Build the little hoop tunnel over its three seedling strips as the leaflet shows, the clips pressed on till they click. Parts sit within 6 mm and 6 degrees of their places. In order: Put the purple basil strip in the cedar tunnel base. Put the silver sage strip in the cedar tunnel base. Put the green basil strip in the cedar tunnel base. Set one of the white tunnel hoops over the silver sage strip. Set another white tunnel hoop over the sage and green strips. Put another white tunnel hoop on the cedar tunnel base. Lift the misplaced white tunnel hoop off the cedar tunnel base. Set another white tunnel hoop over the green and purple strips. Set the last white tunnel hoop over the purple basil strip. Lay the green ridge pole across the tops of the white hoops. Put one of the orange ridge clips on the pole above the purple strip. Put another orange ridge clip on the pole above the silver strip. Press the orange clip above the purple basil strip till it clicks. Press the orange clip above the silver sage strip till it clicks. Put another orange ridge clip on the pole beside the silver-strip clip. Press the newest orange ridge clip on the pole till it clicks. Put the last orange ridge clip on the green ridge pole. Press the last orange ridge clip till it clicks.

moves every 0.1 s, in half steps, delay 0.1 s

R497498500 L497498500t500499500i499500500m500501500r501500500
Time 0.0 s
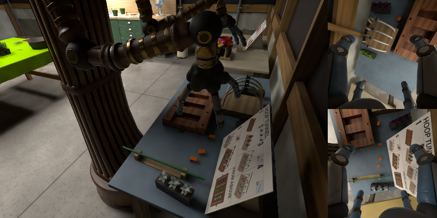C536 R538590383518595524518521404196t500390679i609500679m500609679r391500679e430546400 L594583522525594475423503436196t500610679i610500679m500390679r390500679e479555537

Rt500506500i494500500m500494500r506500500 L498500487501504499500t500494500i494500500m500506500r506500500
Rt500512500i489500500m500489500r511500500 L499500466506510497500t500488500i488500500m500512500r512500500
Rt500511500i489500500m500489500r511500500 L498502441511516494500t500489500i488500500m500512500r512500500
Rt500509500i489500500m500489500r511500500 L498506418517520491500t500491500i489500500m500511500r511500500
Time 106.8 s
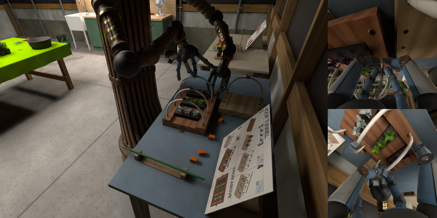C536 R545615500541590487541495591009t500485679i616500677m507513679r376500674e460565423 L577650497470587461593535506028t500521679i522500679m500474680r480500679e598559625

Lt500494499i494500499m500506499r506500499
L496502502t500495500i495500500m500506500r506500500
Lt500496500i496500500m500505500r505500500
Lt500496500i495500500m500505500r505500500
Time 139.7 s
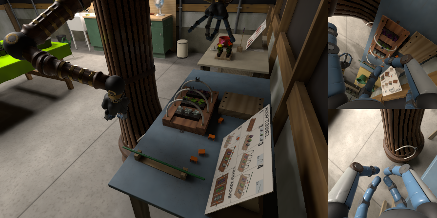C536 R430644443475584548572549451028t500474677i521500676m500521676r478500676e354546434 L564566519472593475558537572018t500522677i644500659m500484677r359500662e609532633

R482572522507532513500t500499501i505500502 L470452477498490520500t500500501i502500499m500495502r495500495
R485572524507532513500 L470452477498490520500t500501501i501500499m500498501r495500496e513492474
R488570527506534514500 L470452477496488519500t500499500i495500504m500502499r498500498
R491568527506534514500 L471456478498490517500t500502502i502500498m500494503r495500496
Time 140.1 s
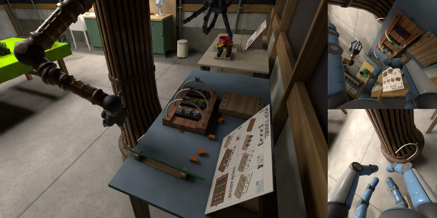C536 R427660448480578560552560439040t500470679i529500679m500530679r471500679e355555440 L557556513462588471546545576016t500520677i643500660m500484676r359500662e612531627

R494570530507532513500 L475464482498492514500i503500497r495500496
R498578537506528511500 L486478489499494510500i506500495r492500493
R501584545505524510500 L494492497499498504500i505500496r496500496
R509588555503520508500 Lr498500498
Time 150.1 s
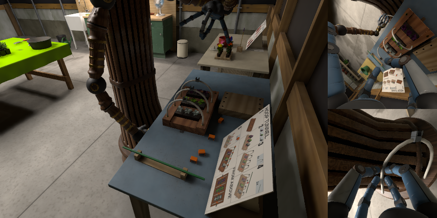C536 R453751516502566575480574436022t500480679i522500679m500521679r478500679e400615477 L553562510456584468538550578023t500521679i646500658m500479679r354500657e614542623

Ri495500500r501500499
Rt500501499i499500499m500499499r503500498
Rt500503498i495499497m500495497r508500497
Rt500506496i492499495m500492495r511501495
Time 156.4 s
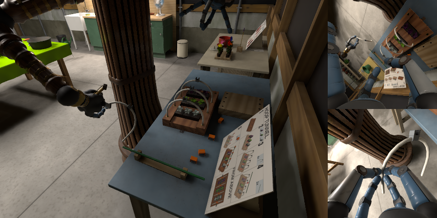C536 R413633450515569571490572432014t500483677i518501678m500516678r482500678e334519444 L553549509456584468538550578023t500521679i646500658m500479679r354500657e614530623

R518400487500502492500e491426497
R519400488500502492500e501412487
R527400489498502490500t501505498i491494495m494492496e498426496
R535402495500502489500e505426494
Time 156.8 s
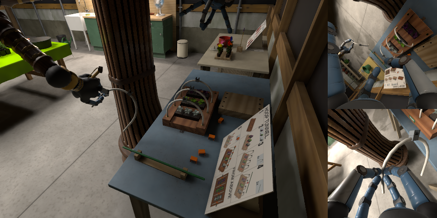C536 R417611446520569569494571430014t500483677i518501678m500516678r482500678e332500443 L553549509456584468538549578023t500521679i646500658m500479679r354500657e614530623

R545410501501502490500e516424483
R558418505498502490500e517444485
R573428513498502487500e505474494
R580442523497504483500e503498497
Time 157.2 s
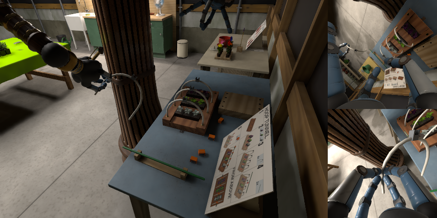C536 R429589445525569567499570428014t500483678i518501678m500516678r482500678e335483441 L553549509456584468538549578023t500521679i646500658m500479679r354500657e614530623

R586460529497504480500e507516490
R590474535497504480500
R593488538495504479500
R595498540495504479500
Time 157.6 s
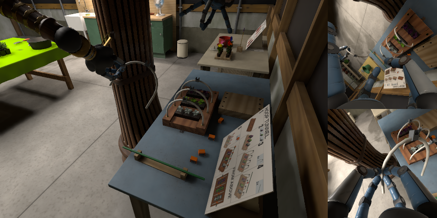C536 R446582450534568565505568427014t500483678i518501678m500516678r482500678e336485439 L553549510456584468538549578023t500521679i646500658m500479679r354500657e614530623

R596504541495504479500e524550465
R595508542494504480500
R595508542494504480500
R595508542494504480500
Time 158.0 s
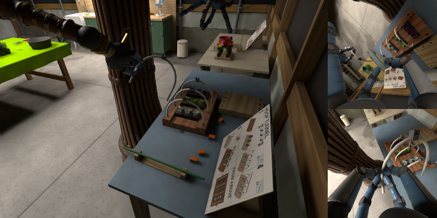C536 R469583459545565561514563423014t500483678i518501678m500516678r482500678e344498429 L553549509456584468538549578023t500521679i646500658m500479679r354500657e614530623

R592508543494504480500e548548455
R593508544494504480500e558544450
R595508542494506480500e558556456
R595508542494506480500
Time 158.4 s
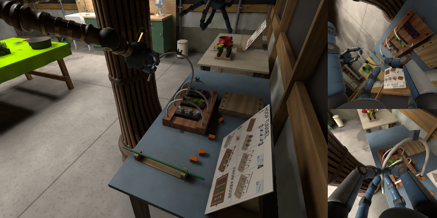C536 R487584467553561558520558421014t500483678i518501678m500516678r482500678e352505420 L553549510456584468538549578023t500521679i646500658m500479679r354500657e614530623

R592508543495504479500
R589508540494504480500
R573508533494504483500
R553504528495502487500
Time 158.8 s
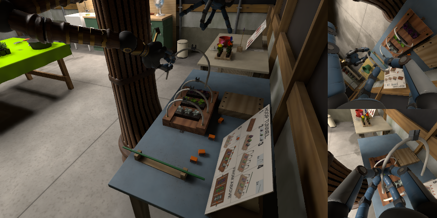C536 R508586475562556555525552418014t500483678i518501678m500516678r482500678e369514410 L553549510456584468538549578023t500521679i646500658m500479679r354500657e614530623

R527500515498502493500e533510485
R507498507
Rt501504498i493495496m495493496r506504497
Rt501503498i494495497m495494497r505504498
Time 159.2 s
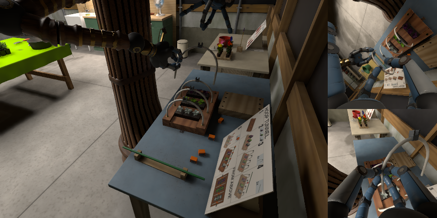C536 R516587478566553553527549417014t500483678i518501678m500516678r482500678e377516406 L553549510456584468538550578023t500521679i646500658m500479679r354500657e614530624

Rt501503498i495496497m496495497
Rt501503498
R500500503t501503498
hold
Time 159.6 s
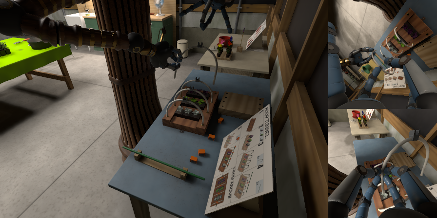C536 R515587478566553553527549417014t500483678i518501678m500517678r482500678e377516406 L553549510456584468538550578023t500521679i646500658m500479679r354500657e614530624

hold
R499498504499500499500
hold
hold
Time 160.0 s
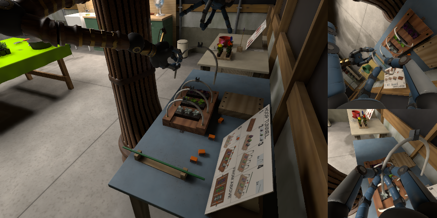C536 R516587478566553553527549417014t500483677i518501678m500517678r482500678e377516406 L553549510456584468538550578023t500521679i646500658m500479679r354500657e614530624

L501496484t500502500m500498500
L502494466500498500500
L503494450
L505492442500496500500
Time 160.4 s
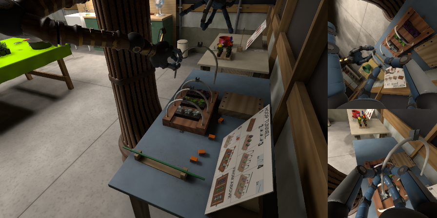C536 R516587479566553553527549417014t500483677i518501678m500517678r482500678e377516406 L553549506456584468537549578026t500523679i646500658m500478679r354500657e615529619

L502496439499496499500
L498502441499496499500e515488443
L491516445e511496450
L485528455
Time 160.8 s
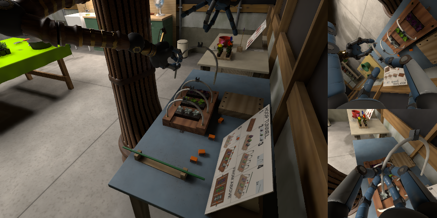C536 R516587478566553553527549417014t500483677i518501678m500517678r482500678e377516406 L554548492457584467536549579027t500523679i646500658m500477679r354500657e619526606

L481534468497498500500
L481532482
L489518495
hold
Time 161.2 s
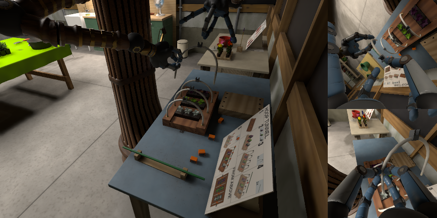C536 R516587478566553553527549417014t500483677i518501678m500517678r482500678e377516406 L551555484457584467535549580027t500523679i646500658m500477679r354500657e619529599

hold
hold
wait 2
L500500503
hold
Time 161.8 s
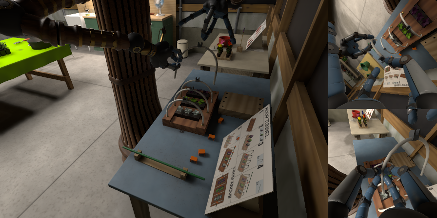C536 R516587478566553553527549417014t500483677i518501678m500517678r482500678e377516406 L551556484457584466535550579027t500523679i646500658m500477679r354500657e619530599

hold
Rt501503499
hold
L493508499
L484526491
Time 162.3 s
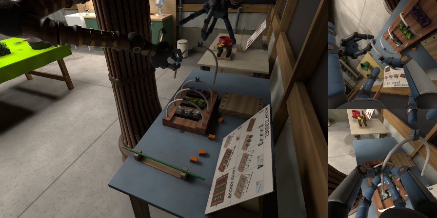C536 R516587478566553553527549417014t500483678i518501678m500517678r482500678e377516406 L551556484457584466535550579027t500523679i646500658m500477679r354500657e619530599

L480536486
L483532489501500499500
L487522493
L487516496
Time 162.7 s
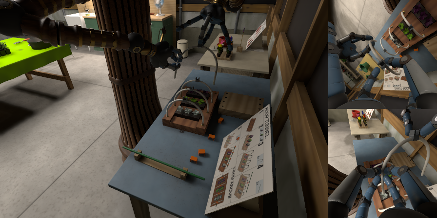C536 R516587478566553553527549417014t500483678i518501678m500517678r482500678e377516406 L547563481458584467535549580027t500523679i646500658m500477679r354500657e618534596

L490512499
hold
hold
Lt500497500m500503500
Lt500495500m500505500
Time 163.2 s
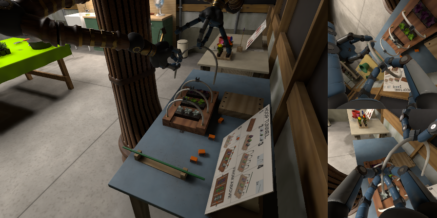C536 R515587478566553553527549417014t500483678i518501678m500517678r482500678e377516406 L546565481458584467535549580027t500523679i646500658m500477679r354500657e617535595

Lt500495500m500505500
Lt500495500m500506500
Lt500495500m500506500
Lt500495500m500506500
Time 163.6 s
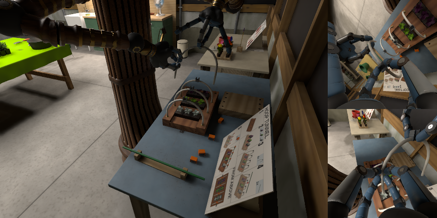C536 R515587478566553553527549417014t500483678i518501678m500517678r482500679e377516406 L546565481458584467535549580014t500517679i646500658m500483680r354500657e617535595

Lt500496498m500507497r501500500
Rt501503498i494495497r507504496 Lt500488492i495500505m500519488r505500505
Rt501504498m495493497r508504496 Lt500479485i492500506m500531477r508500506
Rt501503498m495494497r506504496 Lt500476484i492500506m500533475r508500506
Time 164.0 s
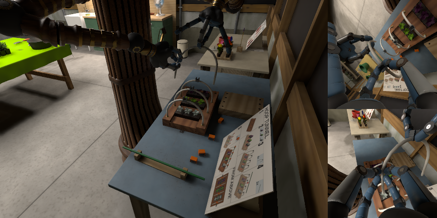C536 R516587478566553553527549417014t500483678i518501678m501517678r482500678e377516406 L546565481458584467535549580011t500516679i644500659m500486679r356500660e617535595

R499500501t501503498i495495497m496495497r505504497 Li492500506r508500506
Rt501503498 Li492500506r508500506
Rt501503499 Li492500505r508500505
Li492500505r508500505
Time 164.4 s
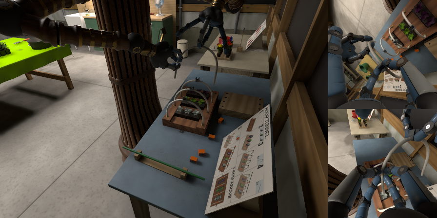C536 R516587478566553553527549417014t500483677i518500678m501516678r482500678e377516406 L546565481458584467535549580009t500515678i633500667m500486678r367500667e617535595

Li492500505r508500505
Li492500505r508500505
Li491500505r509500505
Li493500504r508500504
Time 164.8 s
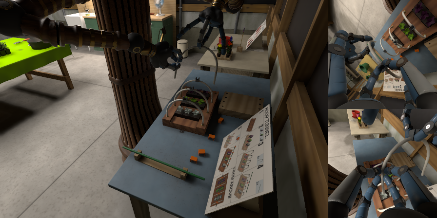C536 R516587478566553553527549417014t500483678i519500678m501516678r482500678e377516406 L546565481458584467535549580009t500515678i624500673m500486678r377500673e617535595

hold
Rt501502499i496497498m496496498r504503498 Li496500502r504500502
Rt500501499i499499499m499499499r501501499
Rt500499500i501500500m500501500r499500500
Ri501500500m500501500r499500500
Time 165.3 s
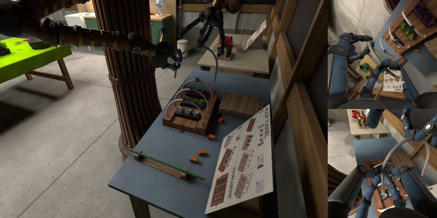C536 R516587478566553553527549417015t500483678i519501678m501517678r482499678e377516406 L546565481458584467535549580009t500515678i616500677m500486678r384500677e617535595

Rt500498500i502499500m499502500r498500500 L500498503
Rt500497500i502499500m499503500r497501500
Rt500493500i506499500m499507500r494501500
Rt500488501i512499501m499513501r488501501
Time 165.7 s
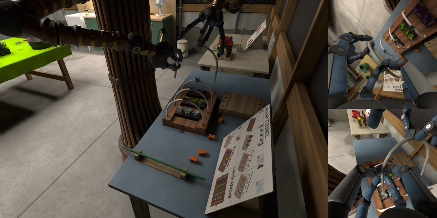C536 R515587478566553553527549417019t500480678i521501678m501519678r480499678e377516406 L546565481458584467535549580009t500515678i616500677m500486678r384500677e617535595

Rt500489501
Ri507500501m499508501r492500501
hold
Rm500502500
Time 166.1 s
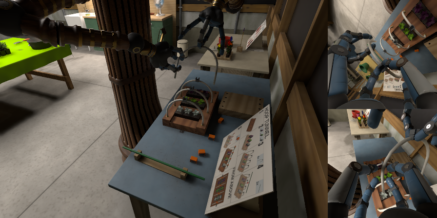C536 R515587478566553553527549417043t500468679i532500679m500531679r469500679e377516406 L546565481458584467535549580009t500515678i616500677m500486678r384500677e617535595

R497496503
R484486491
R470476477
R456466465
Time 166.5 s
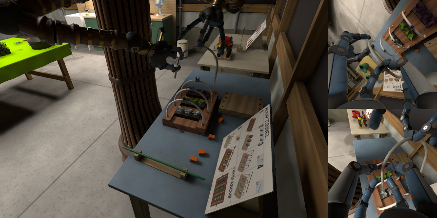C536 R513585476566553553527549417046t500468679i532500679m500532679r468500679e375515407 L546565481458584467535549580009t500515678i616500677m500486678r384500677e617535595

R448462456 L497498506
R449466446 L503500520506500497500e506480503
R454474441 L511502535514500494500
R461480433 L517504552522500491500
